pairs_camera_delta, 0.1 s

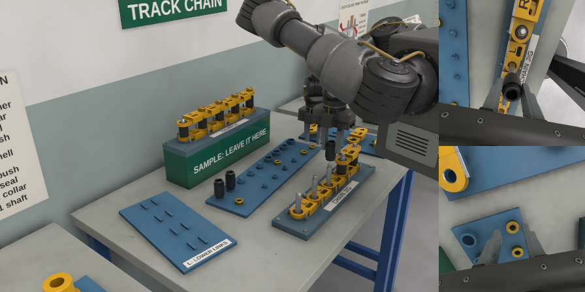R 354 -25 1488, 4 91 42, 76 24 -60, 38. L 327 3 1150, 4 91 42, 76 24 -60, 31. Base. Camera 667, -4 -91 -42

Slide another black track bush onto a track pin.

R: position x=+0 y=+0 z=-1 rotation rx=+0.1 ry=+0.0 rz=+0.1 | L: position x=+1 y=+10 z=+5 rotation rx=+0.0 ry=+0.0 rz=+0.0 grip=-31
